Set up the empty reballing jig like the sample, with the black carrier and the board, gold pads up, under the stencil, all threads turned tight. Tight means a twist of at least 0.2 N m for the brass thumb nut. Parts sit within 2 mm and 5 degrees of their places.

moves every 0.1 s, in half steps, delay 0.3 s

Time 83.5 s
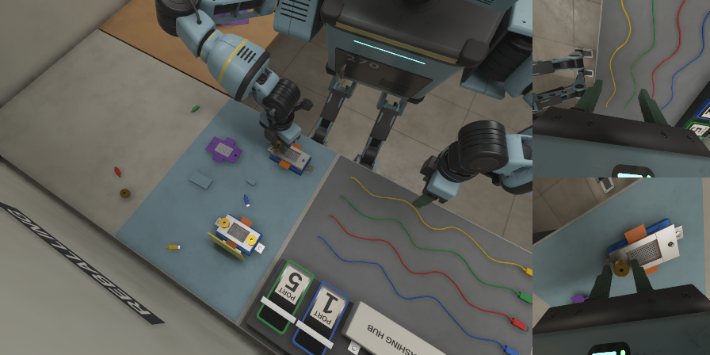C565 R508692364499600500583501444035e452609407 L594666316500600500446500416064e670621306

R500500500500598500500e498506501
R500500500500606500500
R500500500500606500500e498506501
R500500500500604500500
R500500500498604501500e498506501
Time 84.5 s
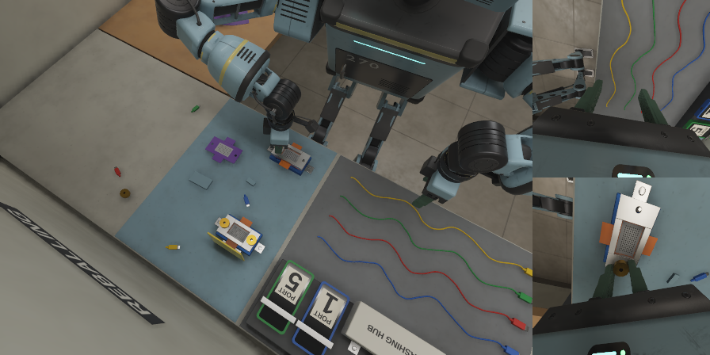C565 R508692364499600500474500403026e451611408 L594667316500600500446500416064e670621306

R501500497500604500500 Le498492501
R501500497498606501500
R501500497498606501500e497508499
R499500498498604501500
R499500498497604499500
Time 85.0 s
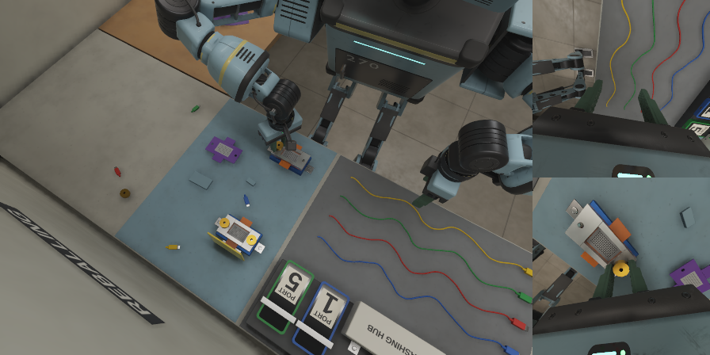C565 R508692364499600500405499469026e451612408 L594666316500600500446500416064e670621306

R499500498498606501500e498502501
R499500498500606500500
R499500498500604500500e498510504
R499500498500604500500
R499500498500606500500
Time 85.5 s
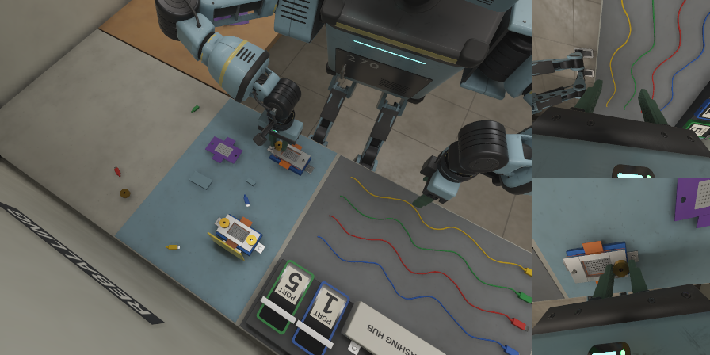C565 R508692364499600500423499564026e451613408 L595667316500600500446500416064e670621306

R499500498498606501500e500506500
R499500498498598501500
R497500499500560500500
R497500499500520500500
hold
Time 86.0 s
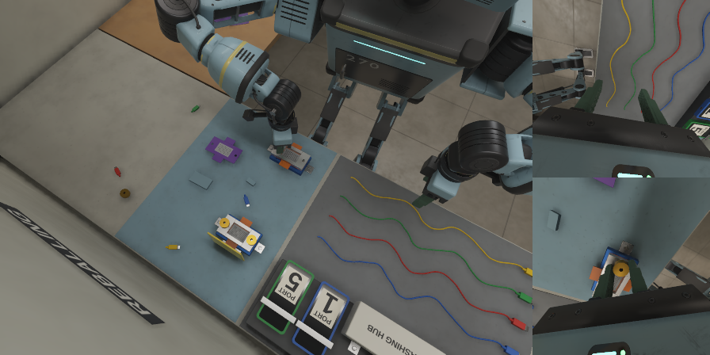C565 R508692364499600500511500599026e450615408 L595667316500600500446500416064e670621306

hold
R500500500500500500500
hold
hold
hold
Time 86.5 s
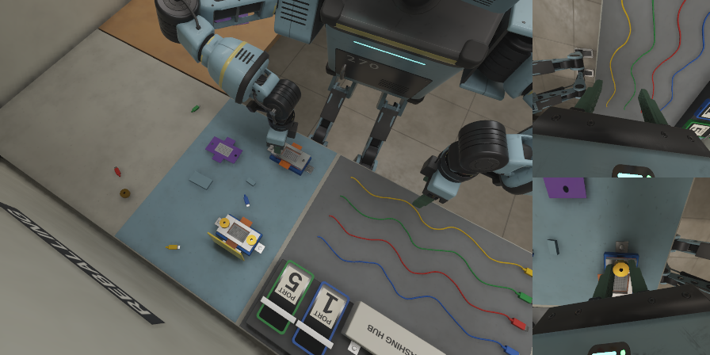C565 R508692364499600500529500596026e450615409 L595666316500600500446500416064e670621306

R497500499500454500510
R497500499500410500509e502494499
R500500500500396500500
R500500500500396500500e499498498
R500500500500396500500
R500500500500396500500e500498500
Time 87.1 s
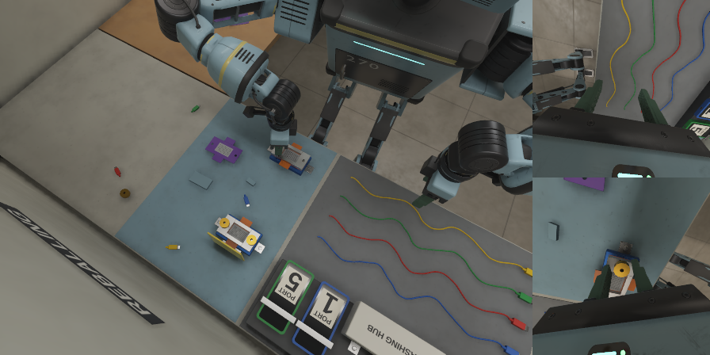C565 R508692364499600500486500599035e450614408 L594667316500600500446500416064e670621306

R500500500500396500500
R500500500500396500500e502494499
R500500500500394500500
R501500502500394500500e502496499
R500500500500396500500
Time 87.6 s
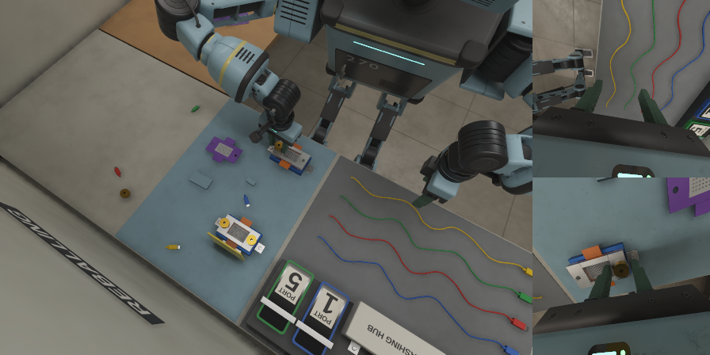C565 R508692364499600499409499542035e451613408 L594667316500600500446500416064e670621306

R500500500501396502500e501500497
R500500500501396502500
R500500500500396500500
R500498500500396500500e500498500
R500500500500396500500
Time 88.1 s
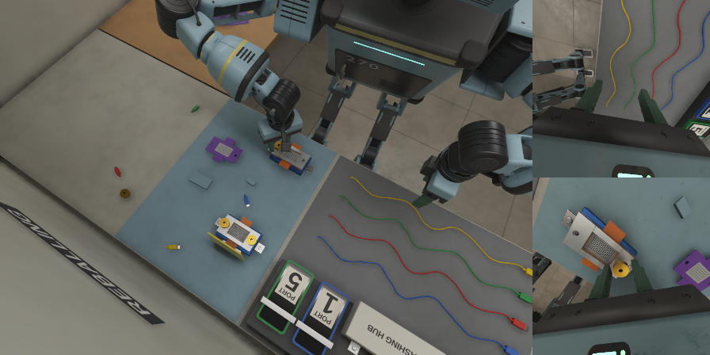C565 R508692364499600500415499447035e451612408 L594666316500600500446500416064e670621306

R500502500500396500500e502496499
R500502500500394500500
R500498500500394500500e502500499
R500498500500396500500
R498502501500396500500e503500498
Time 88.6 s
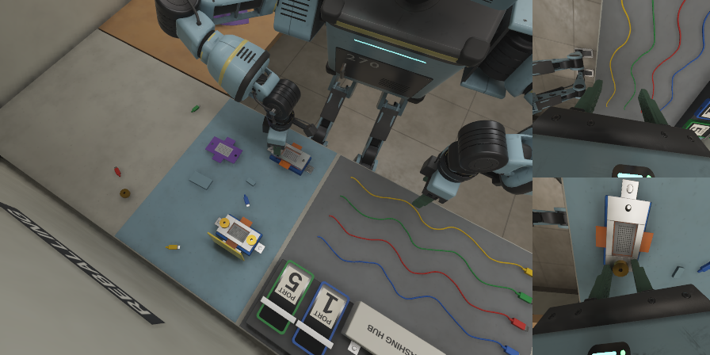C565 R508692364499600500498500400035e451610408 L594667316500600500446500416064e670621306

R500502500500396500500
R500498500500396500500e503498498
R500498500500410500478
R500500500500484500500
R500500500500562500500e500506500
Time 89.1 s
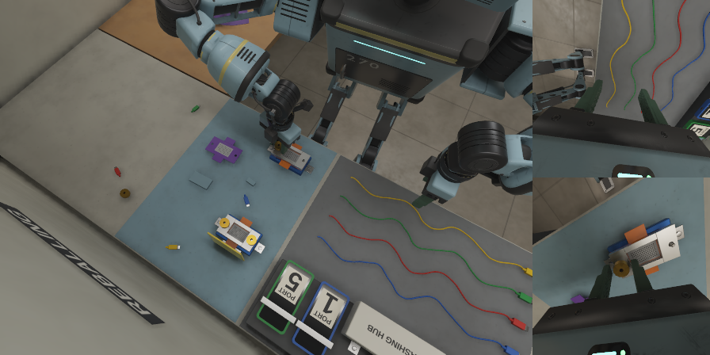C565 R508692364499600500583500444035e452609407 L594667316500600500446500416064e670621306

R500500500500598500500
R500500500500604500500
R500500500500604500500e500506500
R500500500500606500500
R500500500500606500500e500504500
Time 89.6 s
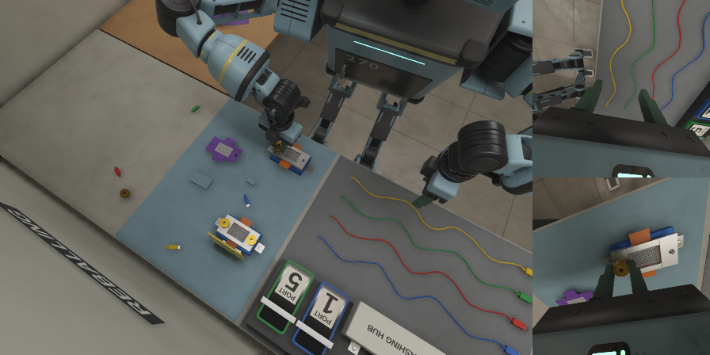C565 R508692364499600500566500425026e452609407 L594667316500600500446500416064e670621306

R500500500500604500500
R499500498500604500500e498506501
R499500498500604500500
R499500498500606500500e498506501
R499500498500606500500
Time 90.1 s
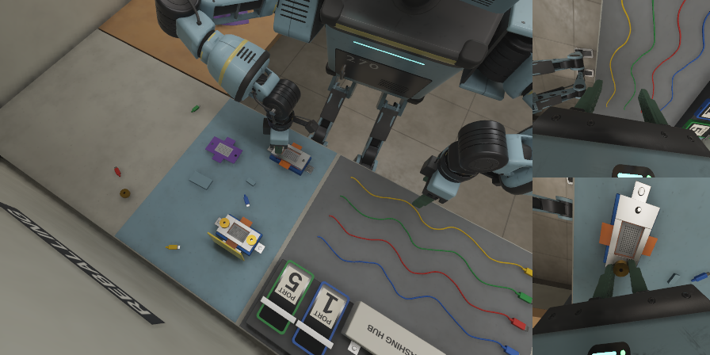C565 R508692364499600500473499404026e451611408 L594666316500600500446500416064e670621306

R499500498500604500500e500506500
R499500498500604500500
R499500498498606501500e498506501
R499500498498606501500
R499500498500604500500e497508502
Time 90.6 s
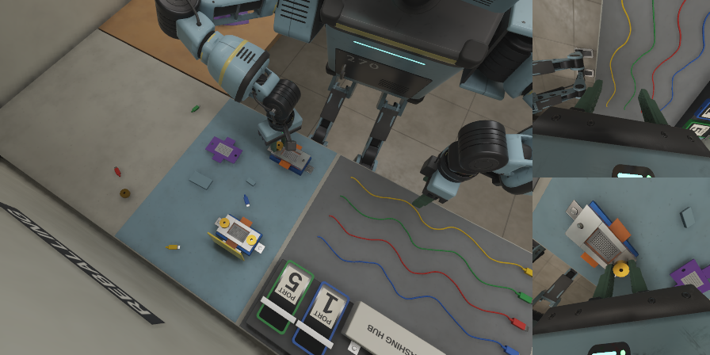C565 R508692364499600500405499470026e451612408 L594667316500600500446500416064e670621306

R499500498500604500500
R499500498500606500500
R500500500498606501500e497506499
R500500500498604501500
R500500500500604500500e498504501
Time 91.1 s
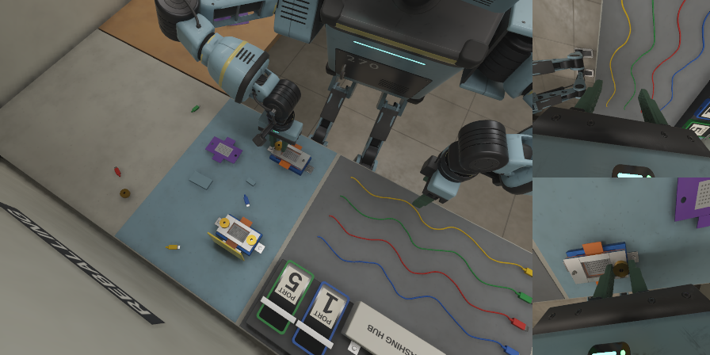C565 R508692364499600500423499564025e451613408 L594666316500600500446500416064e670621306

R500500500500606500500
R499500498500598500500e498508504
R499500498500560500500
hold
hold
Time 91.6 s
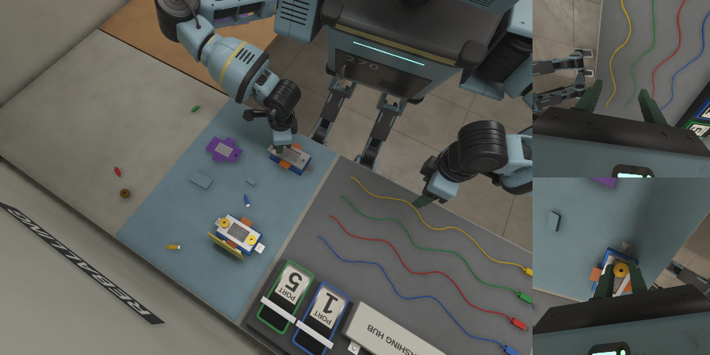C565 R508692364499600500511500599025e450615408 L594666316500600500446500416064e670621306

R499500498500500500500
R499500498500494500510
R499500498500456500500
R500500500500414500500
R501500502500398500500e500496500
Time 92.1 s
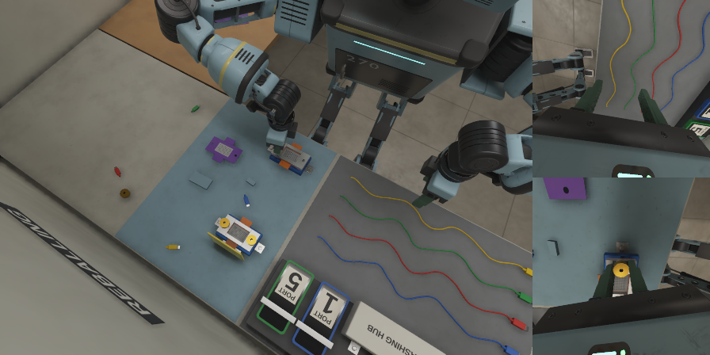C565 R508692364499600500528500596025e450615409 L595667316500600500446500416064e670621306

R500500500500396500500
R500500500500396500500e500498500
R500500500500396500500
R500500500500394500500e500498500
R500500500500394500500
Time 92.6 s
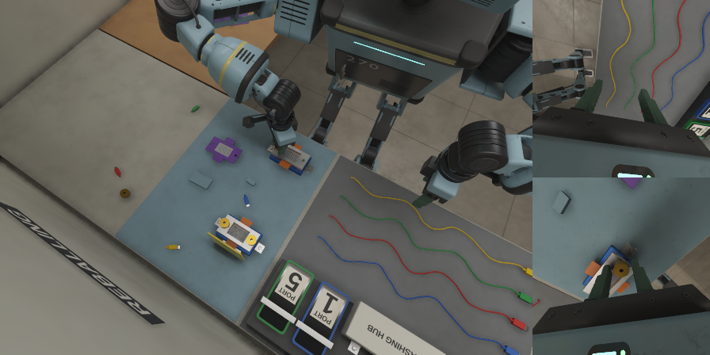C565 R508692364499600500449500586035e451613408 L594666316500600500446500416064e670621306

R500500500500396500500e502498499
R500500500500396500500
R500500500501396502500e502496496
R500500500501396502500
R500500500500396500500e502500499
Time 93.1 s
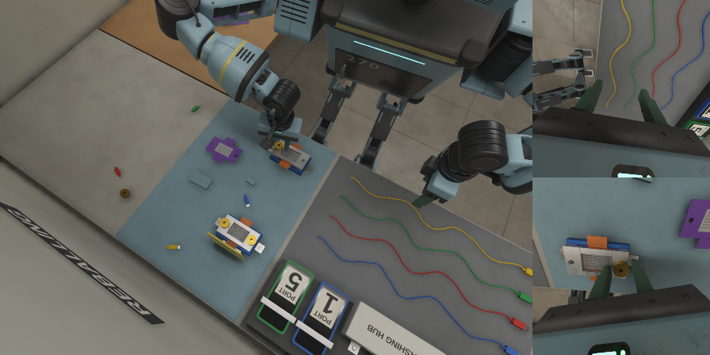C565 R508692364499600499400499504035e451612408 L594667316500600500446500416064e670621306

R500500500500394500500
R500500500500394500500
R500500500500396500500e502498499
R500500500500396500500
R500500500500396500500e502498499
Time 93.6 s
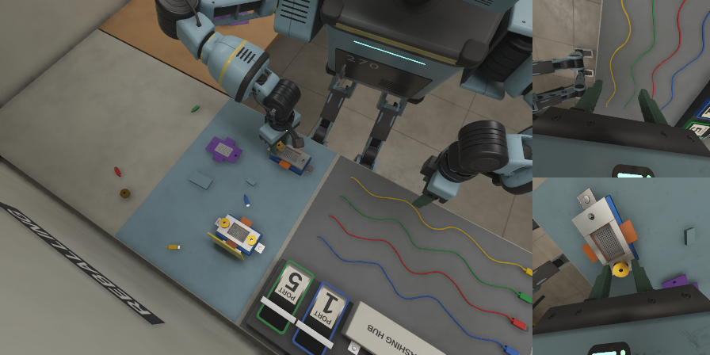C565 R508692364499600499442499418035e451611408 L594666316500600500446500416064e670621306

R500500500501396502500
R500500500501396502500e502498496
R500498500500394500500
R498500501500394500500
R500500500500396500500e500498500
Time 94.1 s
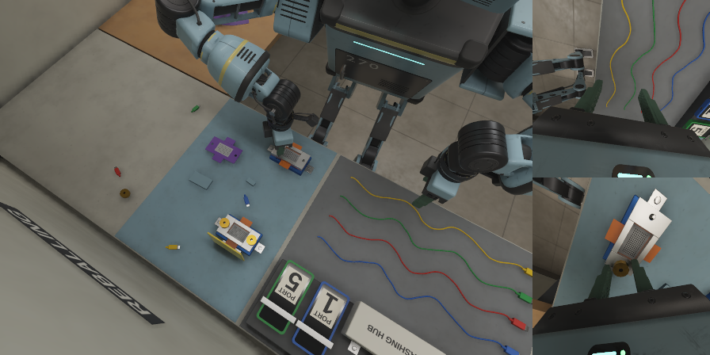C565 R508692364499600500537500407035e452610407 L594667316500600500446500416064e670621306

R500500500500410500478
R500500500500484500500
R500500500500562500500e498504501
R500500500500598500500
R500500500500606500500e497506502
